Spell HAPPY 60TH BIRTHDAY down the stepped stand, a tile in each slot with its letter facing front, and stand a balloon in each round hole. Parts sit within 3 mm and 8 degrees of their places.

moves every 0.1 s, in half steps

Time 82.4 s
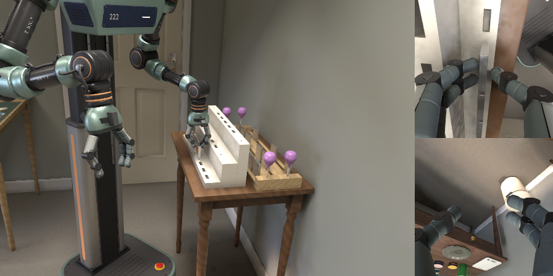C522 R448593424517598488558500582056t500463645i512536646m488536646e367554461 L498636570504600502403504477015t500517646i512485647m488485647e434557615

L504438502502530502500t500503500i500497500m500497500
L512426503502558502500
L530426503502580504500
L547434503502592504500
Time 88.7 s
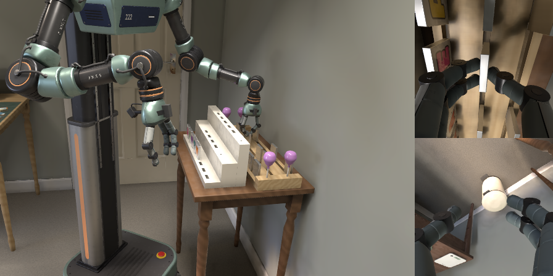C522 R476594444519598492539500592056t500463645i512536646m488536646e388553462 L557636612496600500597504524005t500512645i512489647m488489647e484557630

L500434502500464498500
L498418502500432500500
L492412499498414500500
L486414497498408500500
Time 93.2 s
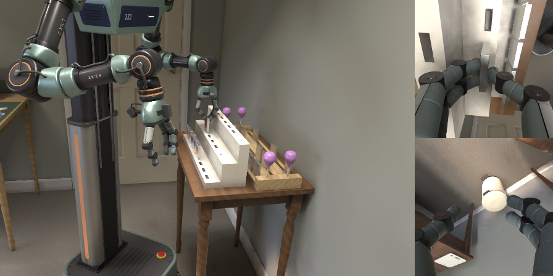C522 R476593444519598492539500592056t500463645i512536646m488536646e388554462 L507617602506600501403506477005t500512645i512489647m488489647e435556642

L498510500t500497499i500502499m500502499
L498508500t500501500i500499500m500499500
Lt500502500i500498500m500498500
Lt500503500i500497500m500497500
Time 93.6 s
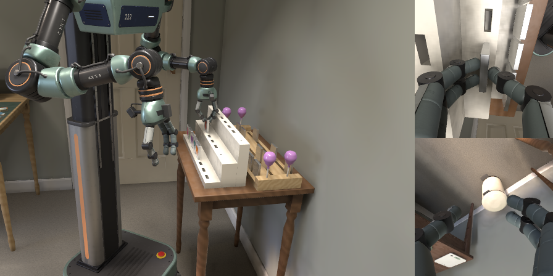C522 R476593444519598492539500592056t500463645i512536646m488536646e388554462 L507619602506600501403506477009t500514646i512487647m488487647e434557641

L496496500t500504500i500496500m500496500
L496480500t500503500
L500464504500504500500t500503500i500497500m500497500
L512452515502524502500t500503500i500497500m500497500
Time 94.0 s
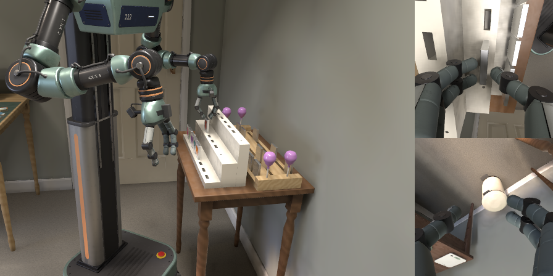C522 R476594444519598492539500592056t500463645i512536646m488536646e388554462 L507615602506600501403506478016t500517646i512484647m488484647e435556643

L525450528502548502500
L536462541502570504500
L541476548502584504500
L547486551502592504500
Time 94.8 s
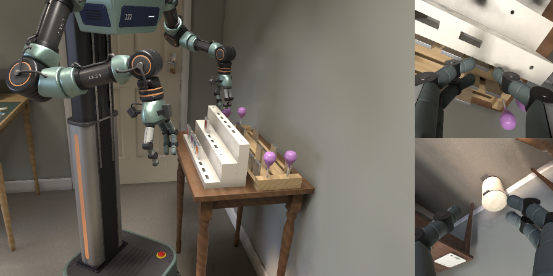C522 R476593444519598492539500592056t500463645i512536646m488536646e388554462 L526608623502600500451501587020t500519646i512482647m488482647e464535672

L543520548500592502500
L543524548500590502500
L541526546500590502500
L541526546500592502500
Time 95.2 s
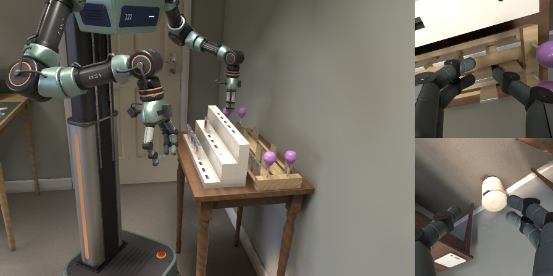C522 R476593444519598492539500592056t500463645i512536646m488536646e388554462 L535613633499600499516501599020t500519646i512482647m488482647e469534673

L537526545500588502500
L537526547500588500500
L539526544498586500500
L536530539498586500500
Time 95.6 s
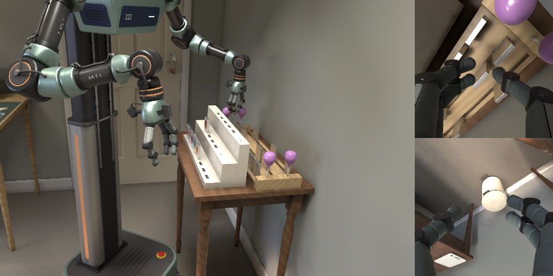C522 R476593444519598492539500592056t500463645i512536646m488536646e388553462 L544620643498600499573502569020t500519646i512482647m488482647e473537669

L532536537498588500500
L525540530498576500500
L516544520500556500500
L507534509500534500500
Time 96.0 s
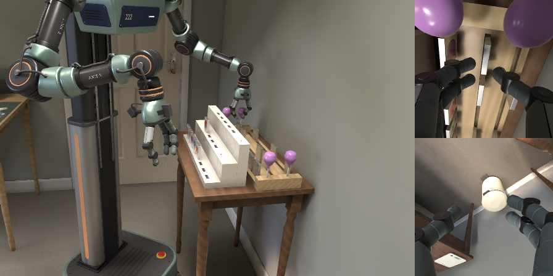C522 R476593444519598492539500592056t500463645i512536646m488536646e388553462 L549628648496600499596504529020t500519646i512482647m488482647e477543661

L500518502
L498502500
hold
hold
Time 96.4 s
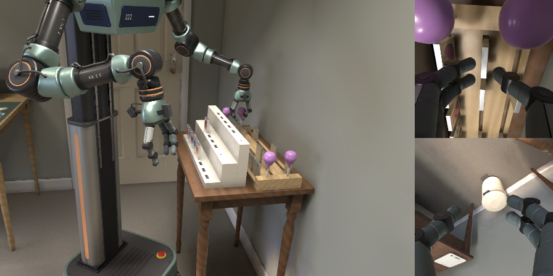C522 R476593444519598492539500592056t500463645i512536646m488536646e388553462 L549630649496600499597504523020t500519646i512482647m488482647e477544660

hold
hold
L500498498
hold
L498496498
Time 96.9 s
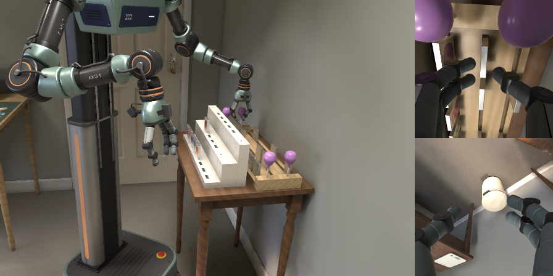C522 R476593444519598492539500592056t500463645i512536646m488536646e388553462 L549630648496600499597504523020t500519646i512482647m488482647e478544659

hold
hold
L496518502500502500500
L494538503500504500500t500495500i500505500m500505500
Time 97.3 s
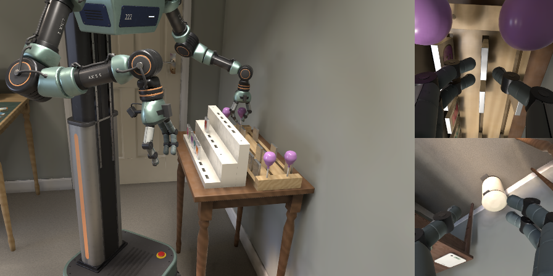C522 R476593444519598492539500592056t500463645i512536646m488536646e388553462 L549632648496600499597504522020t500519646i512482647m488482647e478545659

L494540501i500506500m500506500
L498530500500502498500t500495500i500506500m500506500
L498516502t500495500i500506500m500506500
Lt500495500i500506500m500506500
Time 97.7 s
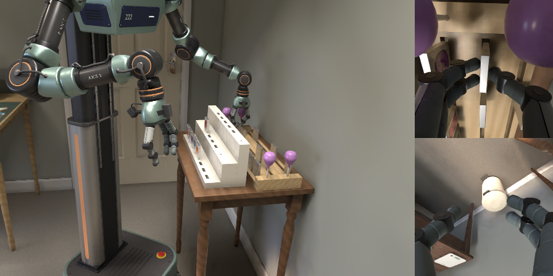C522 R476593444519598492539500592056t500463645i512536646m488536646e388553462 L549639649497600499598503520008t500513646i512488647m488488647e478548655

L498498500t500499500i500506500m500506500
Lt500496498i500503498m500503498
Lt500491496i500506497m500505497
L498496500t500487494i500507496m500507496
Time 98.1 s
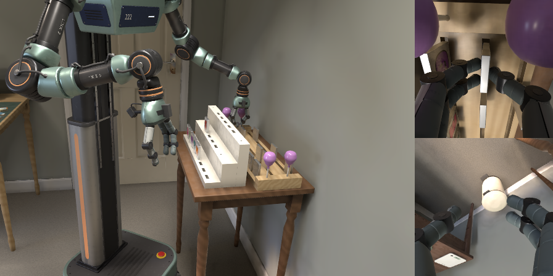C522 R476593444519598492539500592056t500463645i512536646m488536646e388553462 L549639649497600499598503520006t500513646i512490647m488490647e478548655

L500478500
L498456500500494500500i500509496m500509496
L496440500500464500500
L498430502500432500500
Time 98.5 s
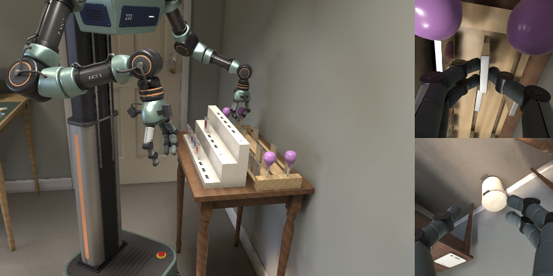C522 R476593444519598492539500592056t500463645i512536646m488536646e388553462 L549631649497600499595503532005t500512645i512490647m488490647e477544660

L498428500500414500500
L498428498500406500500
L493432491498406500500
L490438485498412500500
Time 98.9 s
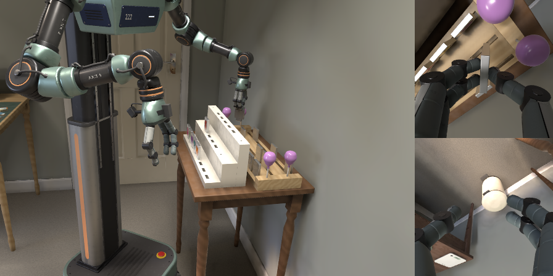C522 R476593444519598492539500592056t500463645i512536646m488536646e388553462 L548614647499600497548503588005t500512645i512490647m488490647e476533671

L486442477498414500500
L483448470498414500500
L480454462498416500500
L475460456498414502500
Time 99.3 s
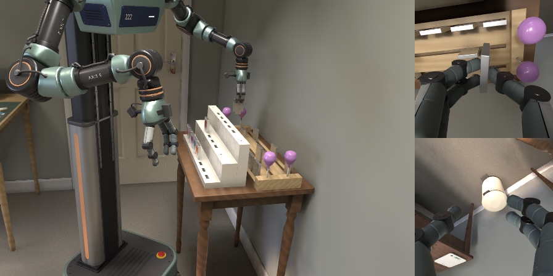C522 R476593444519598492539500592056t500463645i512536646m488536646e388554462 L545604640501600496487504599005t500512645i512490647m488490647e477521678

L473466452498412502500
L473470448500412500500
L473470448500412500500
L470470447498410500500
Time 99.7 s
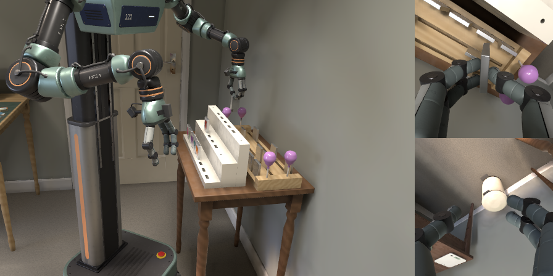C522 R476593444519598492539500592056t500463645i512536646m488536646e388554462 L539597629503600498429504570005t500512645i512490647m488490647e478519679

L470468445498408500500
L470470445500408500500
L466470445500406500500
L459474450500410498500
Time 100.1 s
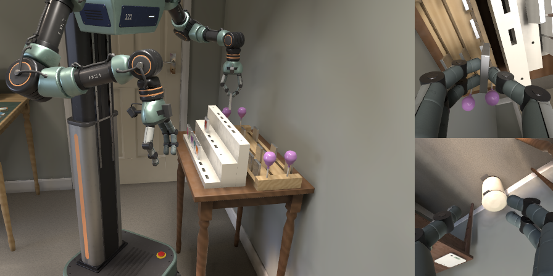C522 R476593444519598492539500592056t500463645i512536646m488536646e388554462 L533591617504600500400504509005t500512645i512490647m488490647e475528675

L448480459500420498500
L441492474500450500500
L441504490500480502500
L458514500
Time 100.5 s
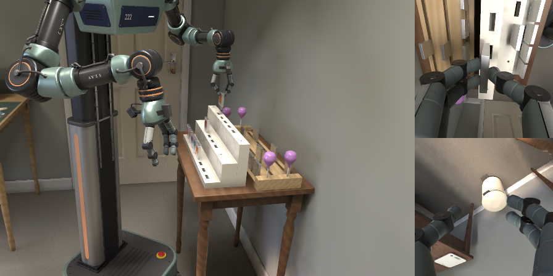C522 R476593444519598492539500592056t500463645i512536646m488536646e388553462 L521591612504600502403505478005t500512645i512490647m488490647e469533673

L478520504
L492514503
hold
L498500500
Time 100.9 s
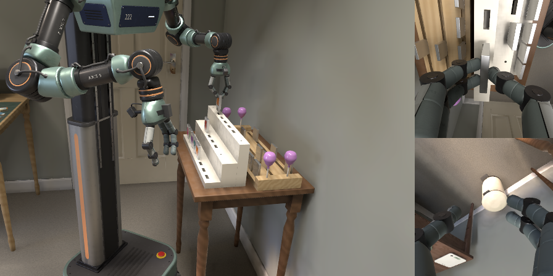C522 R476593444519598492539500592056t500463645i512536646m488536646e388554462 L519593613504600501403504478005t500512645i512490647m488490647e466534673

hold
L498500502
L500506500500500498500
L502512500
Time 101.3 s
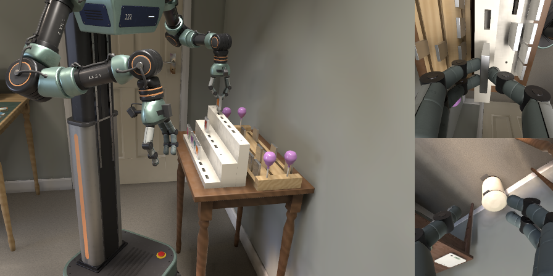C522 R476593444519598492539500592056t500463645i512536646m488536646e388554462 L520595613505600501403505478005t500512645i512490647m488490647e465535672

L500512500
L500510500
L498508500
L498508500
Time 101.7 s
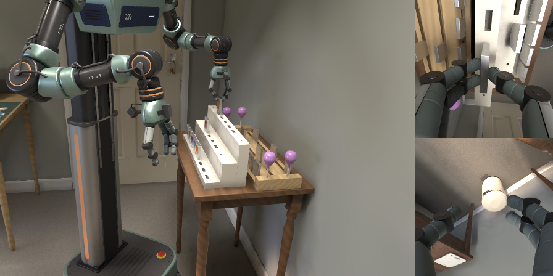C522 R476593444519598492539500592056t500463645i512536646m488536646e388554462 L520597613505600501403505478005t500512645i512490647m488490647e463538670

L498508500
L498508500
hold
hold
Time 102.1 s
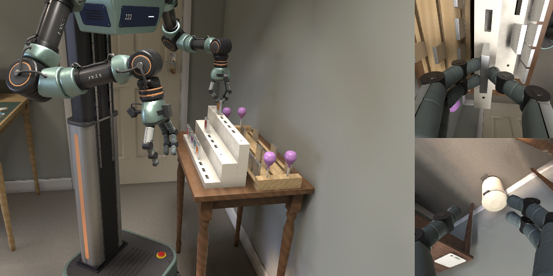C522 R476593444519598492539500592056t500463645i512536646m488536646e388554462 L520599613505600501403505478005t500512645i512490647m488490647e461540668

hold
L498506500t500494498i500505498m500504498
L496510500t500499500i500501500m500501500
L496506500t500502500i500498500m500499500
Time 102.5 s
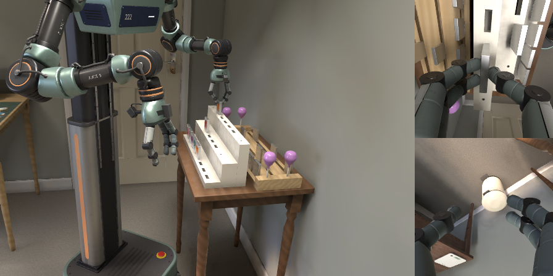C522 R476593444519598492539500592056t500463645i512536646m488536646e388554462 L520600613505600501403505478007t500513646i512489647m488489647e460541667

Lt500503500i500497500m500497500
Lt500504500i500496500m500496500
L498496502t500503500
L498480502i500497500m500497500
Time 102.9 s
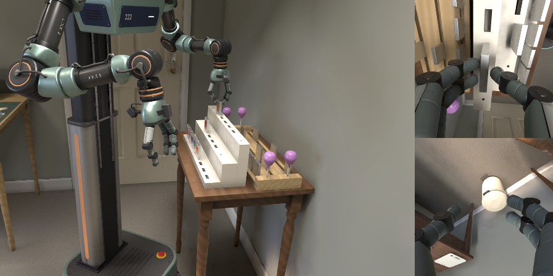C522 R476593444519598492539500592056t500463645i512536646m488536646e388554462 L520600613505600501403505478014t500517646i512485647m488485647e460541668

L500460500500504500500t500502500i500496500m500496500
L504442496500526500500t500502500
L509440491502548500500
L522462482502562502500
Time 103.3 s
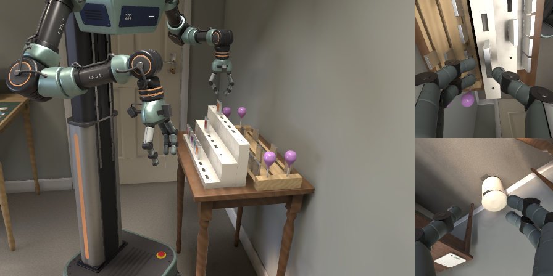C522 R476593444519598492539500592056t500463645i512536646m488536646e388554462 L522588611505600501400505503020t500519646i512482647m488482647e468533673

L533492469502568504500
L537514464502572504500
L537528464502576502500
L539536464502578502500
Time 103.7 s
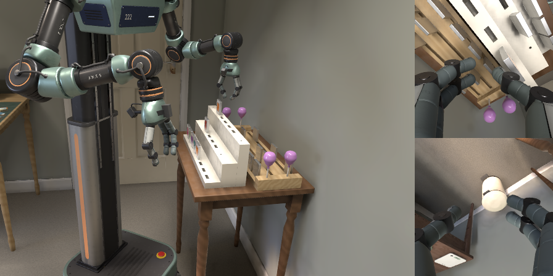C522 R476594444519598492539500592056t500463645i512536646m488536646e388554462 L530593604503600500416502554020t500519646i512482647m488482647e468551654

L539538464502580502500
L541538464502584500500
L542540462502590500500
L544542459502594502500
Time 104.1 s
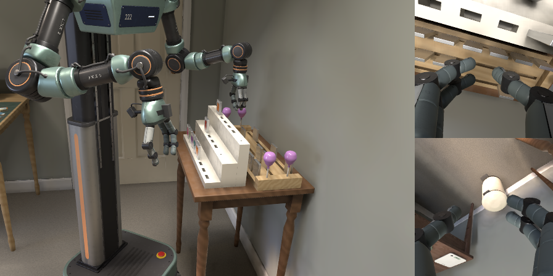C522 R476593444519598492539500592056t500463645i512536646m488536646e388553462 L540602595501600500465500594020t500519646i512482647m488482647e470560634

L546544459500594502500
L548544457500598500500
L548544457500600500500
L548544459498598500500
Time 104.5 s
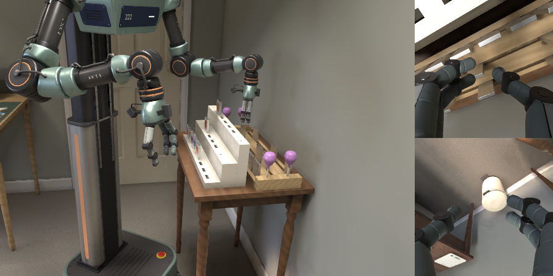C522 R476594444519598492539500592056t500463645i512536646m488536646e388553462 L551612585499600500537500593020t500519646i512482647m488482647e477562618

L548544459498596500500
L546544459498596500500
L548544457498598500500
L548544459496594500500
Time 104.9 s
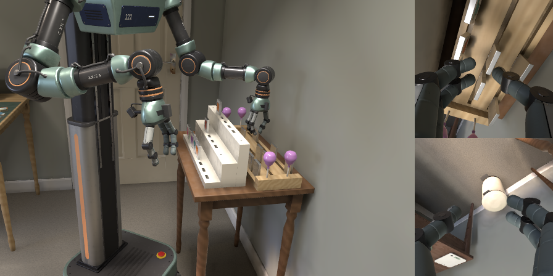C522 R476593444519598492539500592056t500463645i512536646m488536646e388553462 L561622576497600499589503546020t500519646i512482647m488482647e487559606

L541536464496572500500
L533530472498550498500
L516516484500524498500
hold
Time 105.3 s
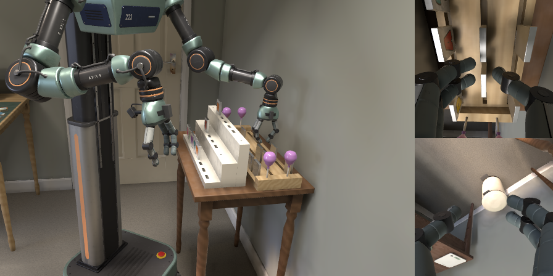C522 R476594444519598492539500592056t500463645i512536646m488536646e388553462 L568628571497600499599503516020t500519646i512482647m488482647e496553599

hold
hold
hold
hold
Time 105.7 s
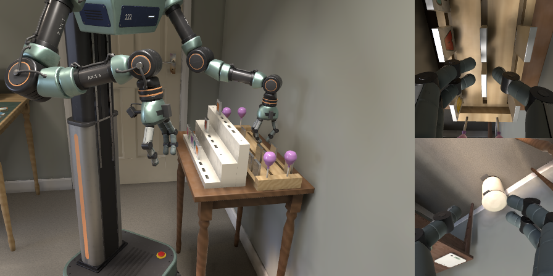C522 R476593444519598492539500592056t500463645i512536646m488536646e388553462 L567627571497600499599503516020t500519646i512482647m488482647e496553599

L500500502
L500500504
hold
hold
hold
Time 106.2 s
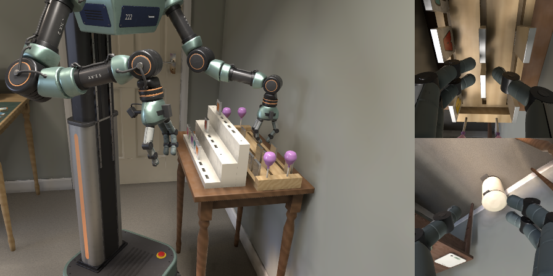C522 R476594444519598492539500592056t500463645i512536646m488536646e388553462 L568628571497600499599503516020t500519646i512482647m488482647e496553599

B502496502
B508486507
B516473513
B522463518
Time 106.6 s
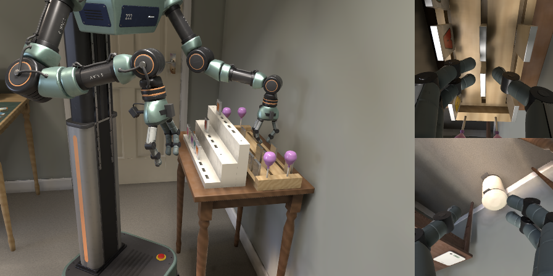C522 R478593442519598491538501593056t500463645i512536646m488536646e391554455 L568628570497600499598503518020t500519646i512482647m488482647e496553594

B524460519
B521465516
B514476511
hold
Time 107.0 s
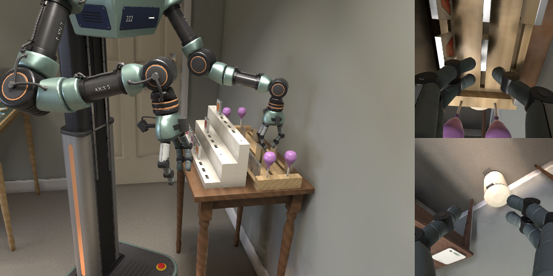C522 R488595422519598494533499594056t500463645i512536646m488536646e399553437 L571628555497600500597503523020t500519646i512482647m488482647e497553581

hold
hold
hold
hold
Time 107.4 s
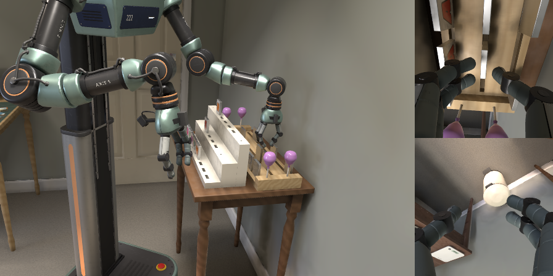C522 R487593427520598493532501595056t500463645i512536646m488536646e398553438 L570628560497600499597503523020t500519646i512482647m488482647e496553581

L503498486
hold
hold
hold
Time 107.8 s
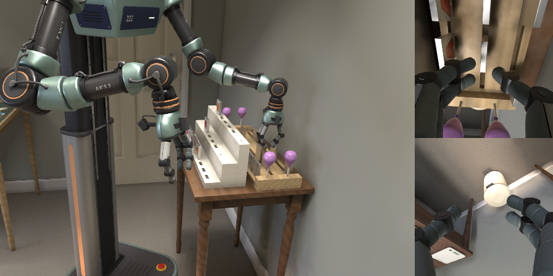C522 R488594424519598493533500595056t500463645i512536646m488536646e399553437 L570628557497600500597503523020t500519646i512482647m488482647e497553581

hold
L497514506
L496532504500502500500
L496538502
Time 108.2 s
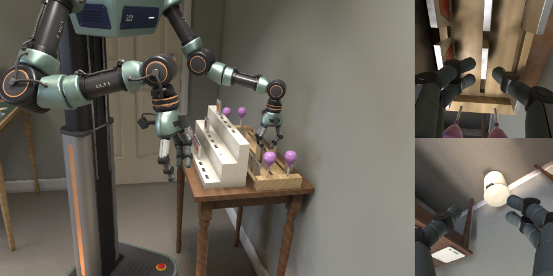C522 R487593425520598493533500595056t500463645i512536646m488536646e399553437 L570631559497600499597503523020t500519646i512482647m488482647e497553581

L496536504500502500500t500495500i500505500m500505500
L496528504t500494500i500506500m500506500
L496520502t500494500i500506500m500506500
L496512502t500494500i500507500m500506500
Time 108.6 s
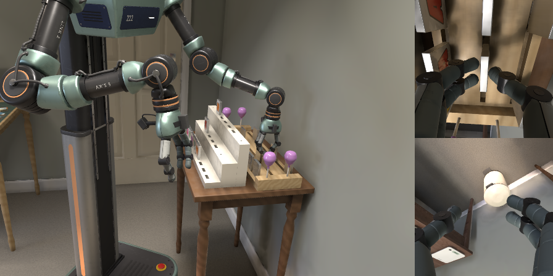C522 R487594425519598493533500595056t500463645i512536646m488536646e398553437 L569638559497600499598503522010t500514646i512487647m488487647e499551580

Lt500494500i500506500m500506500
Lt500498499i500502499m500502499
Lt500495497i500504497m500504497
Lt500491495i500507496m500507496
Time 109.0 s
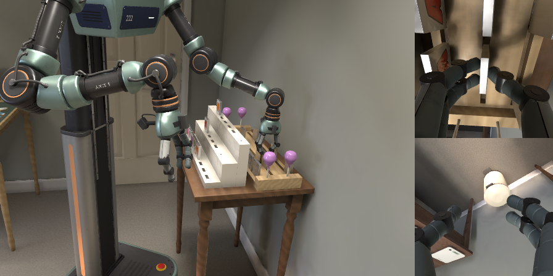C522 R487594425520598493533500595056t500463645i512536646m488536646e399553437 L569639559497600499598503522007t500513646i512489647m488489647e499551580

L498496502t500488494i500509496m500509496
L498478500t500489495
L498454500500494500500
L498428502500464500500
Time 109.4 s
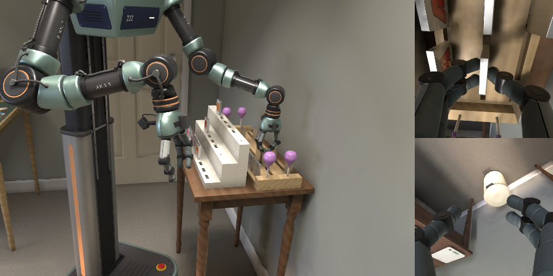C522 R487594425519598493533500595056t500463645i512536646m488536646e399553437 L569634559497600499597503524005t500511645i512489647m488489646e497553581

L496412504498432500500
L491404507498414500500
L479404514500406502500
L462414524500404502500
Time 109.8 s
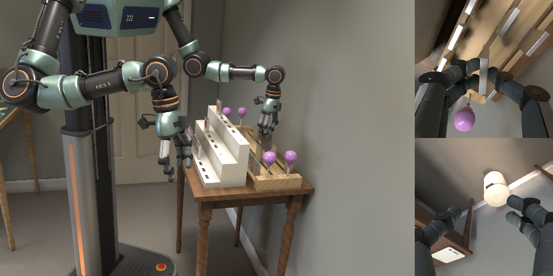C522 R487594425519598493533500595056t500463645i512536646m488536646e398553437 L568617560498600497574503568005t500511645i512489647m488489646e492556586

L449426533498404502500
L436436543498402502500
L427446550498402502500
L426454548498408502500
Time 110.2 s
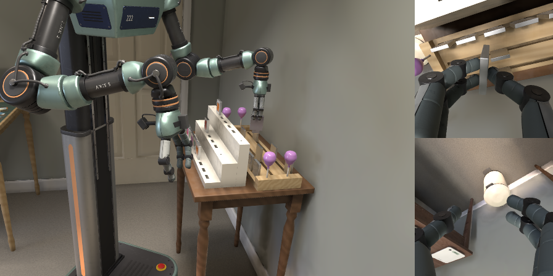C522 R487594425519598493533500595056t500463645i512536646m488536646e399553437 L554600569501600496501504600005t500511645i512489647m488489646e481561598

L426456546500408502500
L422464544500408502500
L419474538498410502500
L413484531498410502500
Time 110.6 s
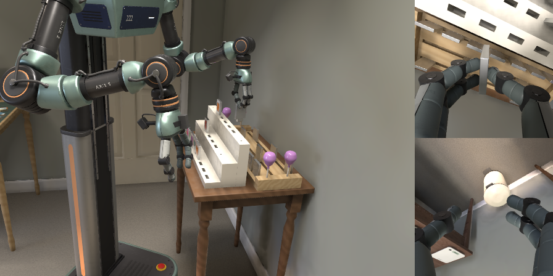C522 R487594425519598493533500595056t500463645i512536646m488536646e399553437 L538593578503600496438505579005t500511645i512489647m488489646e469560615

L406494526500406502500
R498498500 L404506524500404500500
L406516524500404500500
L420532524498408500500
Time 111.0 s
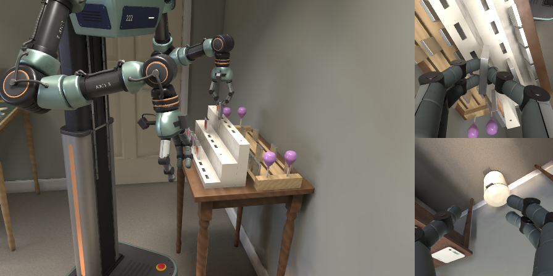C522 R487593425519598493533500595056t500463645i512536646m488536646e399553437 L518594583505600499402505520005t500511645i512489647m488489646e452556628

L442550526498416500500
L466564524500442502500
L486566520500476502500
L495556515
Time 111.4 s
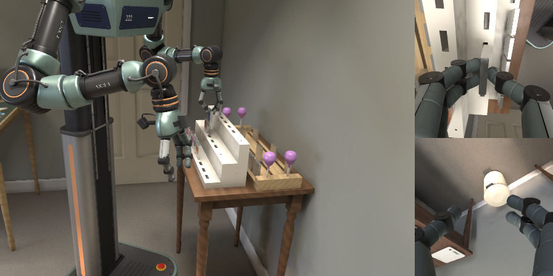C522 R487593425520598493533500595056t500463645i512536646m488536646e399554437 L510606588504600501403504478005t500511645i512489647m488489646e441553631

L499538508
L498520504
L498506502
hold
